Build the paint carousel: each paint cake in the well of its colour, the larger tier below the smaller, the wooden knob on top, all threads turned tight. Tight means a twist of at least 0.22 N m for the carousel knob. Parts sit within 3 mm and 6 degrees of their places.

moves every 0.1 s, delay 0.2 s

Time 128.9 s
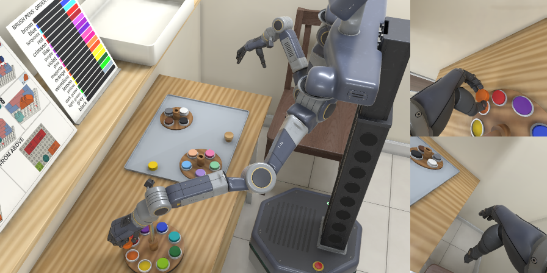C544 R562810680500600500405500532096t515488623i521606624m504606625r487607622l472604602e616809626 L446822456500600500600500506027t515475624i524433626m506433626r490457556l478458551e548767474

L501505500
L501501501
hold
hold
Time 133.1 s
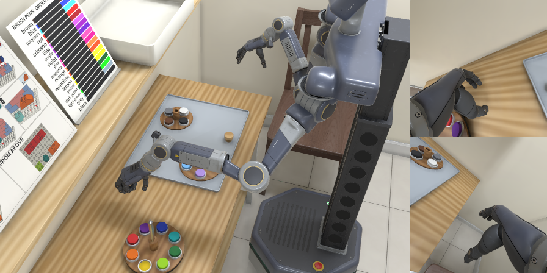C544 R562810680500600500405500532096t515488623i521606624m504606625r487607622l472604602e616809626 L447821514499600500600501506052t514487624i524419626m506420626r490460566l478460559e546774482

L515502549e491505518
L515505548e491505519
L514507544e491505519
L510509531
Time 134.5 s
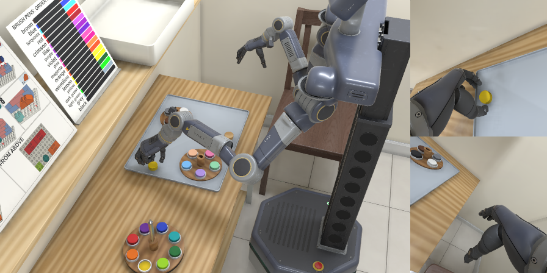C544 R562810680500600500405500532096t515488623i521606624m504606625r487607622l472604602e616809626 L459828551500600500600500506052t514487624i524419626m506420626r490460566l479461560e541780495

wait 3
L501506500t501491500i500508500m500509500
L501513500t501488500i500512500m500513500
L501512501t500488500i500513500m500513500
L501507500t500498499i500503499m500502499
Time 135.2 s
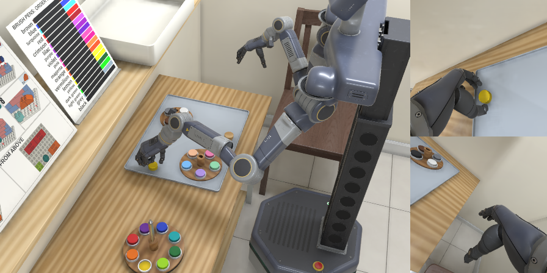C544 R562810680500600500405500532096t515488623i521606624m504606625r487607622l472604602e616809626 L459831550500600500600500506038t515480625i524426626m506427626r490460566l479461560e542782496

L502503500t500495499i500503499m500502499r500500498l500499498
L502501500500500499500t501491498i499504499m500504498r500500497l501500497
L501500500r500500497l501499497
L501499500t501492498i499506499m500505498r500500497l501499497
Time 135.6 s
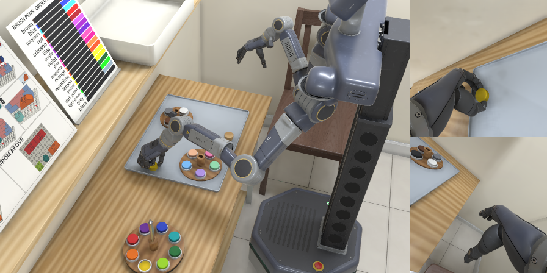C544 R562810680500600500405500532096t515488623i521606624m504606625r487607622l472604602e616809626 L459833550500600500600500506029t515475624i524431625m506431625r490460565l478461559e542782496

L501492499t500491498m500505499r500500497
L500483495r500500497l500500498
L497473482r500500497l500500498e499489487
L495470469e501487480
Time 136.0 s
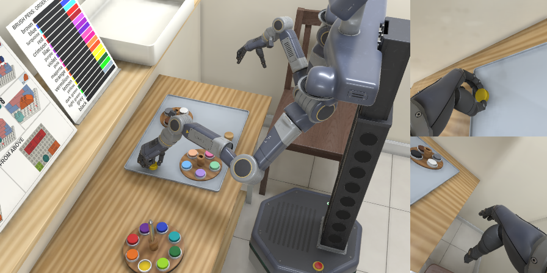C544 R562810680500600500405500532096t515488623i521606624m504606625r487607622l472604602e616809626 L459830550501600500600499506028t515475624i524432625m506432625r490460561l479460555e542781495

L493477458t501491498r500499497l500499498e506490478
L492487451e510494479
L491494448e512495480
L491498448r499499499l500499498e512495483
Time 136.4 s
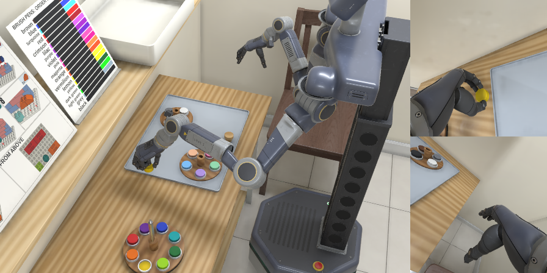C544 R562810680500600500405500532096t515488623i521606624m504606625r487607622l472604602e616809626 L456821535500600500600500506028t515475624i524432625m506432625r490459558l479459553e543778488

L491499448e510495485
L492500447e508494486
L492500447r500499499e506494488
L491499448e504492491
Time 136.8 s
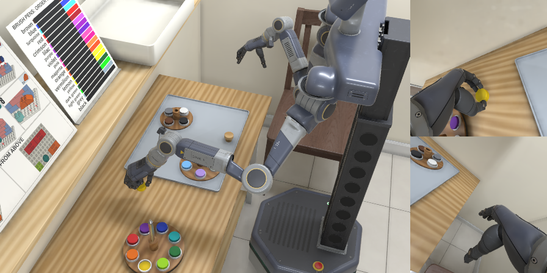C544 R562810680500600500405500532096t515488623i521606624m504606625r487607622l472604602e616809626 L451820512501600500600499506028t515475624i524432625m506432625r490458557l478458551e548775480

L491499449e501491493
L492499448e498490494
L493499448e496490496
L493498448500500501500e492488499
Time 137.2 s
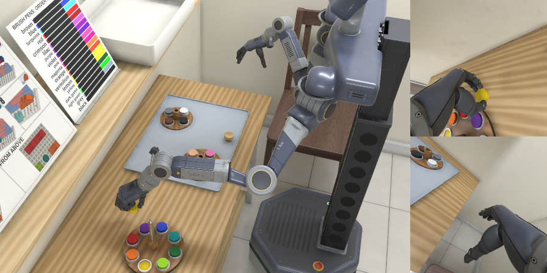C544 R562810680500600500405500532096t515488623i521606624m504606625r487607622l472604602e616809626 L446820486501600500600499506028t515475624i524432625m506432625r490458556l478458551e549771475

L496499449e491487500
L501500449
L511500451
L522500455
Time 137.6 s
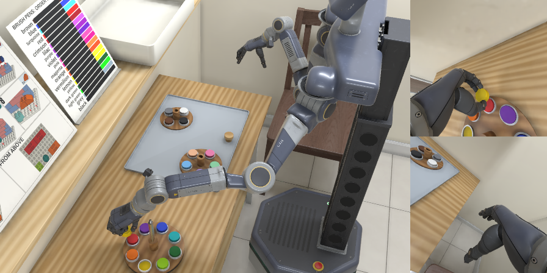C544 R562810680500600500405500532096t515488623i521606624m504606625r487607622l472604602e616809626 L443821462500600501600500506028t515475624i524432625m506432625r490458556l478458551e546766475

L533502462
L538506472
L530509483
L516511493
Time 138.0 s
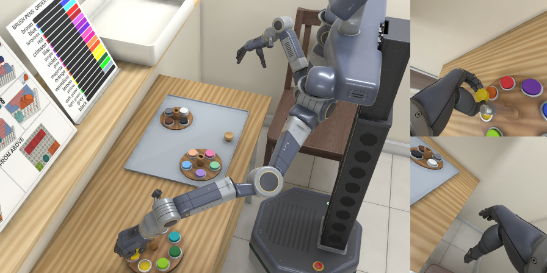C544 R562810680500600500405500532096t515488623i521606624m504606625r487607622l472604602e616809626 L454822446500600500600500506028t515475624i524432625m506432625r490458556l478458551e551767470

L506509498
L502505500
L501502501
hold
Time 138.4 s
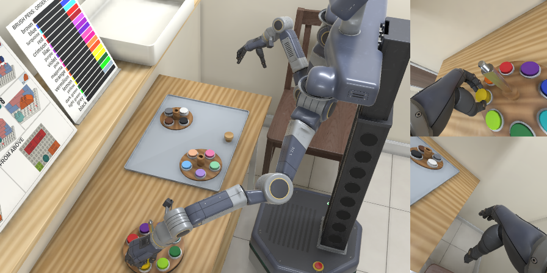C544 R562810680500600500405500532096t515488623i521606624m504606625r487607622l472604602e616809626 L460826442500600500600500506028t515475624i524432625m506432625r490458556l478458551e558771468

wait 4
L501498501
hold
hold
hold
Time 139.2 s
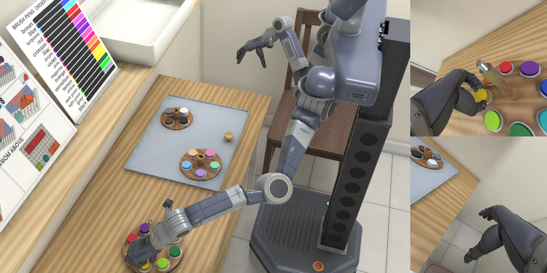C544 R562810680500600500405500532096t515488623i521606624m504606625r487607622l472604602e616809626 L460827443500600500600500506028t515475624i524432625m506432625r490458556l478458551e558771468

L501500501
L502502500
L502504500e500499499
L501505500
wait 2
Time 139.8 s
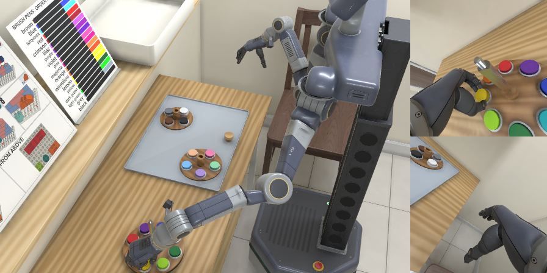C544 R562810680500600500405500532096t515488623i521606624m504606625r487607622l472604602e616809626 L460828443500600500600500506028t515475624i524432625m506432625r490458556l478458551e558771468

hold
L502500501t501493499i500504499m500504499
L501501501t500498500i500501500m500501500
Lt500501500i500499500m500499500
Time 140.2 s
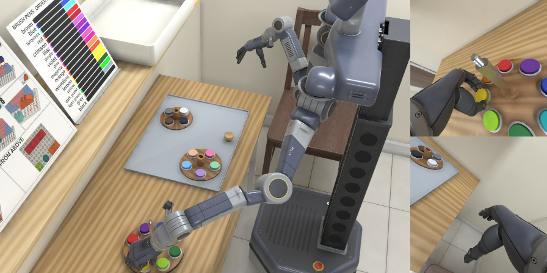C544 R562810680500600500405500532096t515488623i521606624m504606625r487607622l472604602e616809626 L460829442500600500600500506028t515475624i524432625m506432625r490458556l478458551e558771468

L501497501t500502500i500498500m500498500
L503490501t500503500i500496500m500496500
L507482501500503500500t500504500i500495500m500496500
L519475503500509500500t500506500i500493500m500493500r500500503l500502504
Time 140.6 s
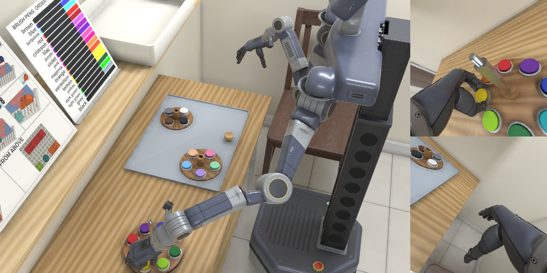C544 R562810680500600500405500532096t515488623i521606624m504606625r487607622l472604602e616809626 L460829443500600500600500506032t515477624i524430625m506431626r490458556l478458551e558771469

L533472505500513500500r500501504l500501503
L544481509500516500500r500502507l501502506
L549492515500517500500l500501503e542514494
L545498527500518500500r500500503l500500503e539516500
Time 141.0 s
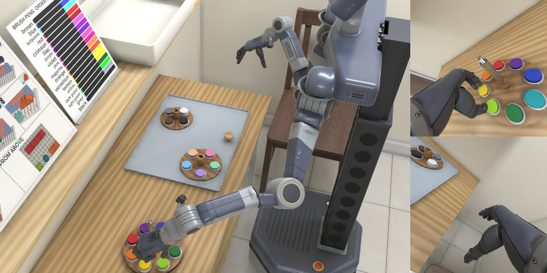C544 R562810680500600500405500532096t515488623i521606624m504606625r487607622l472604602e616809626 L472818444500600500599500488045t515483624i524423625m506423626r490459561l478460555e571774464

L537500539501518500500r500500502l500500502e531517505
L526500548501518499500r500500502e520515508
L518500552501517499500e511512508
L512500554501517499500r500500501l501500501e506509507
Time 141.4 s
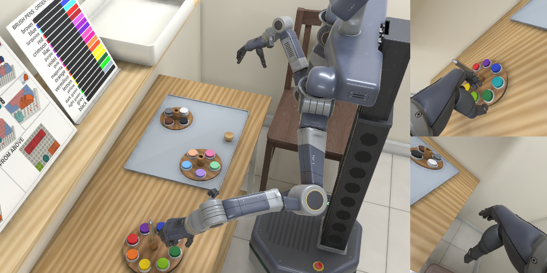C544 R562810680500600500405500532096t515488623i521606624m504606625r487607622l472604602e616809626 L488818457499600500594501466045t515484624i524423625m506423626r490459564l478460558e583780464

L510500554500518500500e501508507
L509499555500518500500e498507507
L509499555501517500500l500500501e496506506
L509499554501517500500e493505505
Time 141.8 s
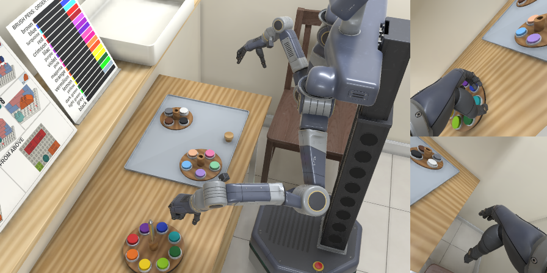C544 R562810680500600500405500532096t515488623i521606624m504606625r487607622l472604602e616809626 L493818483500600499580500439045t515484624i524423625m506423626r490459566l479461559e587785468

L508500553500517500500e490505505
L508500554500517500500e487504505
L509499554501517499500e485502505
L509499553501517500500e483501506
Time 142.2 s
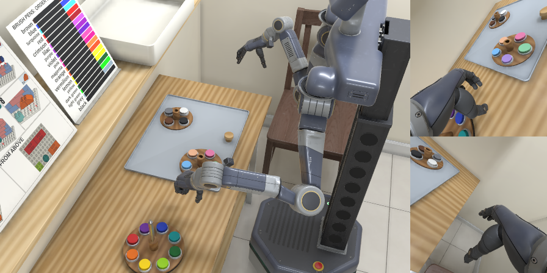C544 R562810680500600500405500532096t515488623i521606624m504606625r487607622l472604602e616809626 L497818507500600499561500421046t515484624i524423625m506423626r490459566l479461560e583787470

L508499553500517500500e480501507
L508499553500516500500e477500507
L509500553500513500500e477500509
L509501552501508500500e480503511
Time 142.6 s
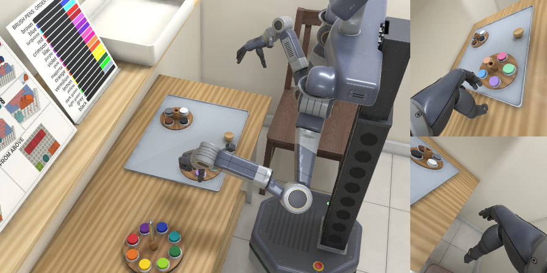C544 R562810680500600500405500532096t515488623i521606624m504606625r487607622l472604602e616809626 L501818531500600499539499408046t515484624i524423625m506423626r490459566l479461560e574787473

L508502548
L506503536
L504504522
L502505510
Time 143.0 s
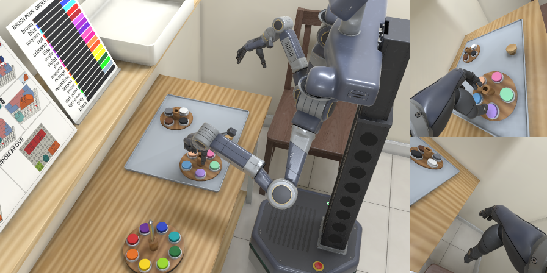C544 R562810680500600500405500532096t515488623i521606624m504606625r487607622l472604602e616809626 L504819551500600500532500405046t515484624i524423625m506423626r490459566l479461560e567789479

L501504503
hold
hold
hold
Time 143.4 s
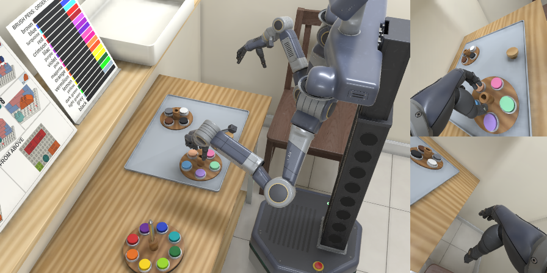C544 R562810680500600500405500532096t515488623i521606624m504606625r487607622l472604602e616809626 L505821554500600500532500405046t515484624i524423625m506423626r490459566l479461560e567790480

hold
hold
L501500499
hold
L501500499
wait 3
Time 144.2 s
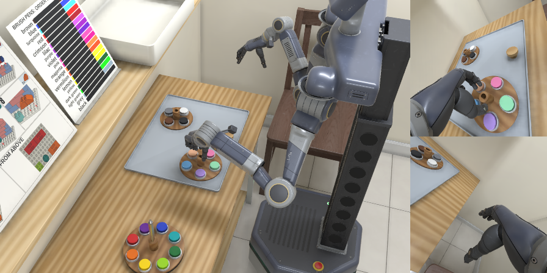C544 R562810680500600500405500532096t515488623i521606624m504606625r487607622l472604602e616809626 L505821553500600500532500405046t515484624i524423625m506423626r490459566l479461560e567790480

L501509499t500492500i500509500m500509500
L501517499t500488500i500512500m500512500
L501514499t500488500i500513500m500513500
L501508500t500491500i500506500m500506500
Lt500501500i499501500m500502499
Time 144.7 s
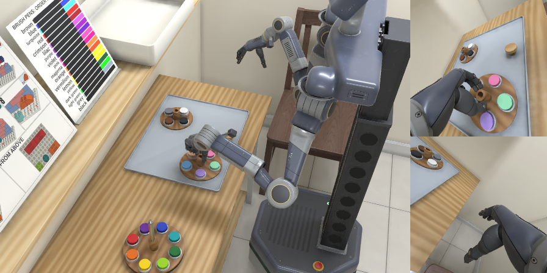C544 R562810680500600500405500532096t515488623i521606624m504606625r487607622l472604602e616809626 L505826553500600500532500405027t515475624i524432626m506433626r490459566l479461560e569792481

Lt501491497i499504498m500505497r500500499l500500499
Lt502481494i498509497m500509496r500500497l500500497
Lt503475491i498511496m500512495l501500497
Lr500500497
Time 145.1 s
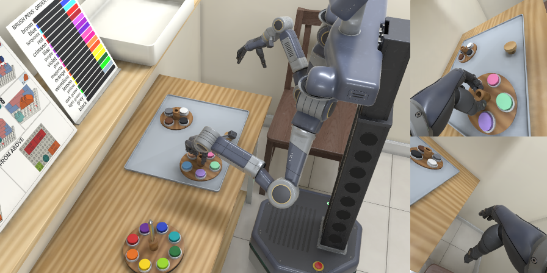C544 R562810680500600500405500532096t515488623i521606624m504606625r487607622l472604602e616809626 L505827553500600500532500405023t515473624i524436625m506435625r490459564l478461558e570793481

L501498500t503475492i498512496m499513495r500500497l501499498
L500491499500499501500t502476492l501500498
L500482498499496501500r500500497l500500498
L499472495499491500500l500500498e495492493
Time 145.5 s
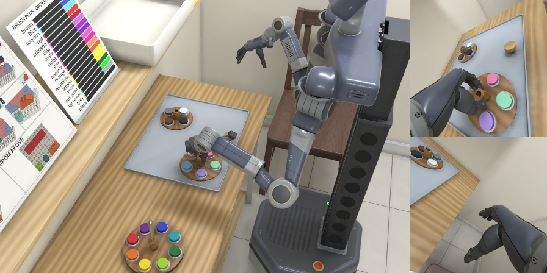C544 R562810680500600500405500532096t515488623i521606624m504606625r487607622l472604602e616809626 L505827553500600500532500405022t515472624i523436625m506435625r490459561l479460556e570793481

L498466492500485500500r500499497l500500498e496491492
L495464486500482500500e498492492
L493466480501482500500r500499498l500499498e498492492
L491470475500482500500e499492491
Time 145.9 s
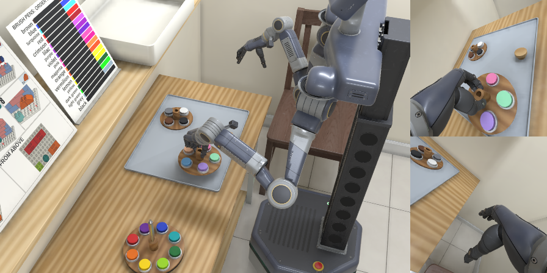C544 R562810680500600500405500532096t515488623i521606624m504606625r487607622l472604602e616809626 L504815550500600499548500412021t516472624i523436625m505436625r490459558l479460553e569790479

L490475471500481500500e501493491
L488480468500481500500r499499499l500499499e502493492
L487484467500482500500e503494492
L487485466500482500500e502494493
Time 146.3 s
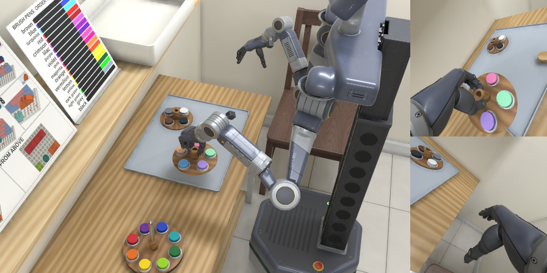C544 R562810680500600500405500532096t515488623i521606624m504606625r487607622l472604602e616809626 L499803538500600500571500430021t516472624i523436625m505436625r490459557l478459552e569787475

L488486466499481500500e502494493
L487487466499481500500e501493493
L487487465500482500500t500476491r500499500e499493493
L487487465500482500500e498492493
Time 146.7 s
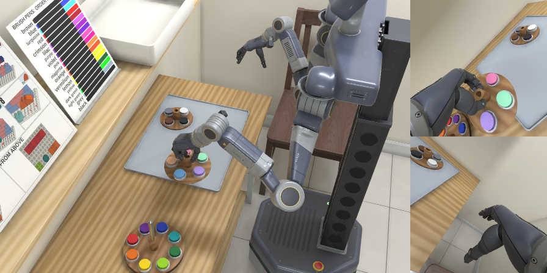C544 R562810680500600500405500532096t515488623i521606624m504606625r487607622l472604602e616809626 L492797523500600500588500453021t516472624i523436625m505436625r490458556l478458551e570784472

L487486466499481501500e497491493
L487486466499481501500e496490494
L488487466500481500500e494490494
L487486466500482500500e493489494
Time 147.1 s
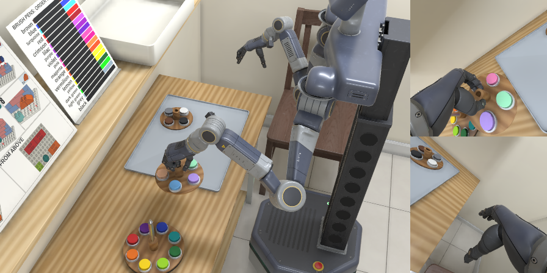C544 R562810680500600500405500532096t515488623i521606624m504606625r487607622l472604602e616809626 L485791506500600500599500483021t515472624i523436625m505435625r490457556l478458551e569780469

L487486466500482500500e492488495
L487486466499481500500e491487495
L488486466499481500500e490487495
L488486466500482500500e490486496
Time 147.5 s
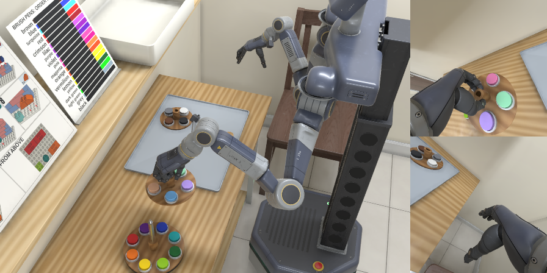C544 R562809680500600500405500532096t515488623i521606624m504606625r487607622l472604602e616809626 L479786492500600501600500508021t515472624i523436625m505435625r490457556l478458551e567776467

L487486466500482501500e489485497
L487488466499481501500e489485497
L487489465499481500500
L487493466499482500500
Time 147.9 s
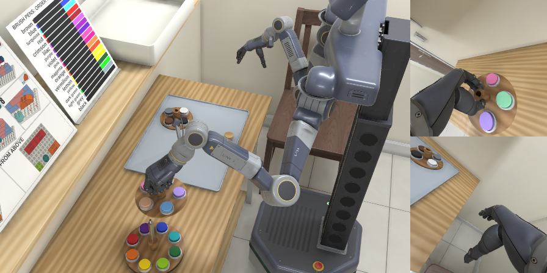C544 R562810680500600500405500532096t515488623i521606624m504606625r487607622l472604602e616809626 L472781475500600500592500540021t515472624i523436625m505435625r490457556l478458551e561768465

L489499469499484500500
L493505478500488501500
L497509489500493501500
L500508496
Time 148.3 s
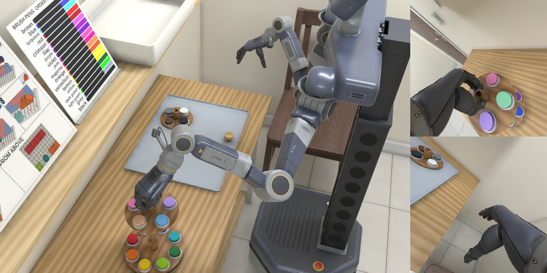C544 R562810680500600500405500532096t515488623i521606624m504606625r487607622l472604602e616809626 L466780462501600500581499559021t515472624i523436625m505435625r490457556l478458551e557764465

L501504500
Lt500477492
hold
hold
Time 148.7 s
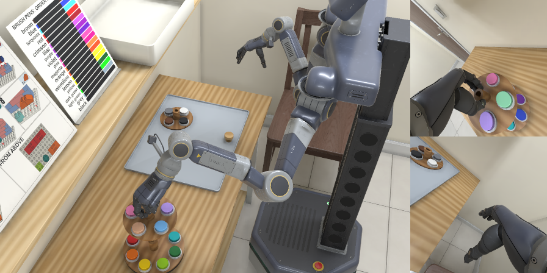C544 R562810680500600500405500532096t515488623i521606624m504606625r487607622l472604602e616809626 L466784460500600500578500562021t514472624i523436625m505435625r490457556l478458551e557766466

hold
hold
L502497502
hold
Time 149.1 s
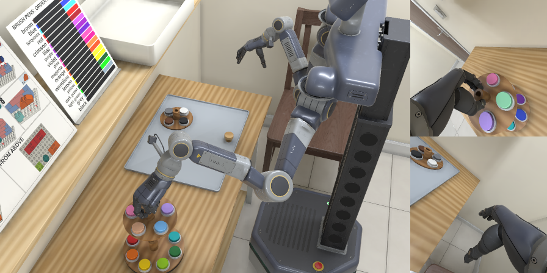C544 R562810680500600500405500532096t515488623i521606624m504606625r487607622l472604602e616809626 L466784460500600500578500562021t514472624i523436625m505435625r490457556l478458551e557766466

hold
hold
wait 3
L501498501499502500500
L501499501499504501500
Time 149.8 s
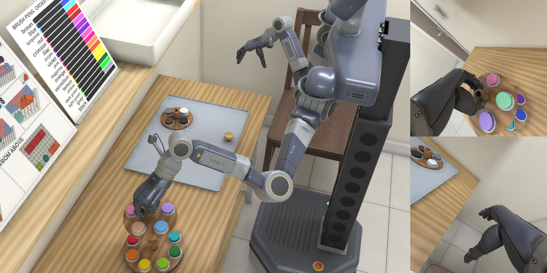C544 R562810680500600500405500532096t515488623i521606624m504606625r487607622l472604602e616809626 L466784460500600500578500562021t514472624i523436625m505435625r490457556l478458551e557766466

L502499500499504501500
L502500500499503501500
L501503501499502501500e504501498
L501506501
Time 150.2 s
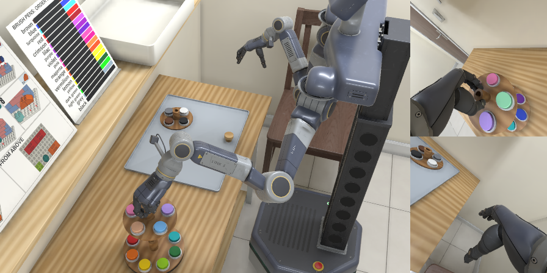C544 R562810680500600500405500532096t515488623i521606624m504606625r487607622l472604602e616809626 L466784460499600499581501559021t514472624i523436625m505435625r490457556l478458551e558767466

L502507501
L502507501
L501505501
L501503500
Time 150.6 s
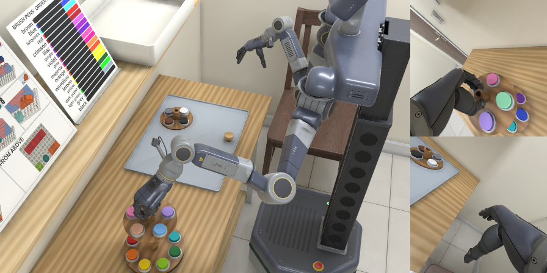C544 R562810680500600500405500532096t515488623i521606624m504606625r487607622l472604602e616809626 L466787460499600498582502557021t514472624i523436625m505435625r490457556l478458551e560769466

L501502500
L502502501
L502502501
L501502501
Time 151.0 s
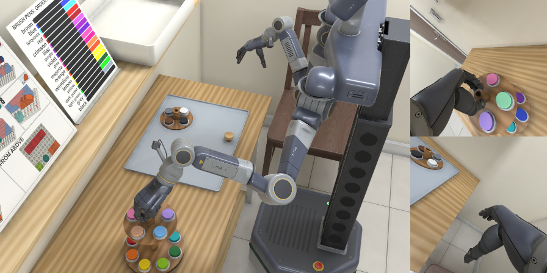C544 R562810680500600500405500532096t515488623i521606624m504606625r487607622l472604602e616809626 L465790460499600498582502557021t514472624i523436625m505435625r490457556l478458551e560769466

hold
L501499501
hold
hold
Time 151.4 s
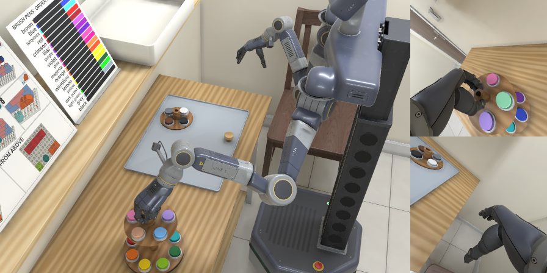C544 R562810680500600500405500532096t515488623i521606624m504606625r487607622l472604602e616809626 L465791460499600498582502557021t514472624i523436625m505435625r490457556l478458551e561770466

L502510500
L502523500500499500500
L502529501
L501528501e506512505
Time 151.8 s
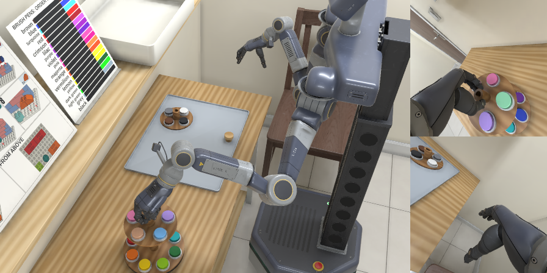C544 R562810680500600500405500532096t515488623i521606624m504606625r487607622l472604602e616809626 L466795460499600498582502557021t514472624i523436625m505435625r490457556l478458551e562773467

L501528500e507510505
L502526500e506510506
L502519501t502477492m500514494e504508504
L501511501
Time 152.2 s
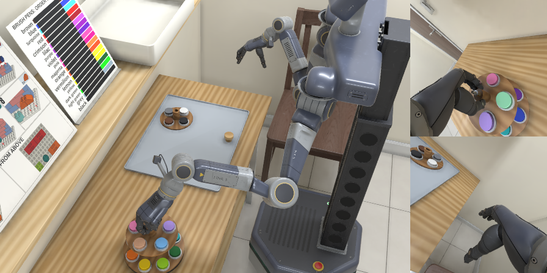C544 R562809680500600500405500532096t515488623i521606624m504606625r487607622l472604602e616809626 L466808460499600498582502558021t514472624i523436625m505435625r490457556l478458551e565778470

hold
hold
hold
hold
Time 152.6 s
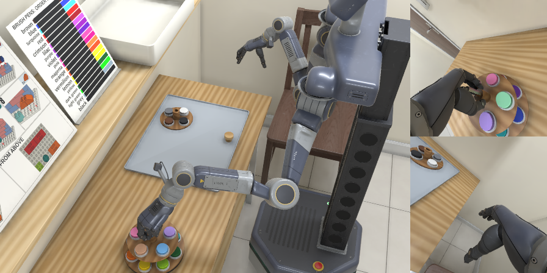C544 R562810680500600500405500532096t515488623i521606624m504606625r487607622l472604602e616809626 L466813460499600498582502558021t514472624i523436625m505435625r490457556l478458551e565780470

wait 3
L501499500t501488497i499506498m500507497
L501500500t499500500i500501500m500501500
Lt500501500i500498500m500498500
Lt500502500i500497500m500497500
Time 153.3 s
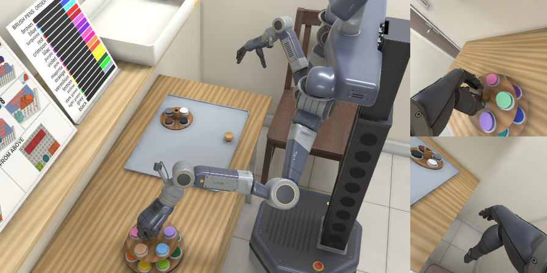C544 R562810680500600500405500532096t515488623i521606624m504606625r487607622l472604602e616809626 L466813460499600498582502558022t514472624i523436625m505435625r490457556l478458551e565780470

Lt500503500i500496500m500496500
Lt500506500i500494500m500493500r500501502l500501501
Lt501505500r500500504l501503503
Lt501503500m501497499r500501504l500501504
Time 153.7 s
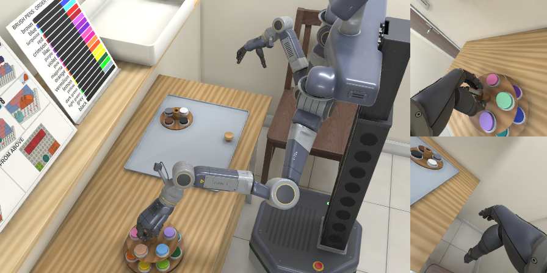C544 R562810680500600500405500532096t515488623i521606624m504606625r487607622l472604602e616809626 L466813460499600498582502558028t514475624i523432625m505432626r490457556l478458551e565780471

L501500501r500503504l500501503
L501501501i500499500m501500500r500502504l500499504
Lr500502503
Lr500500502
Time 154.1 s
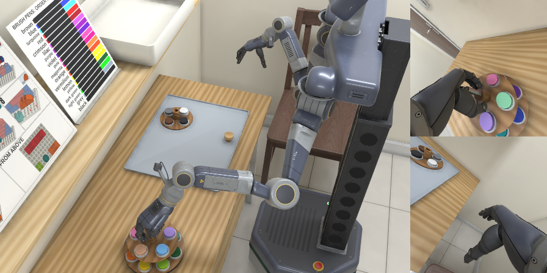C544 R562810680500600500405500532096t515488623i521606624m504606625r487607622l472604602e616809626 L465814460499600498582502558038t515480624i523428625m506427625r490459561l478460555e565780471

Lr500500502l500500501
hold
L502494500t500504500i500496500m500496500r500500502
L501486500501501499500l501501501
L501474500502505499500
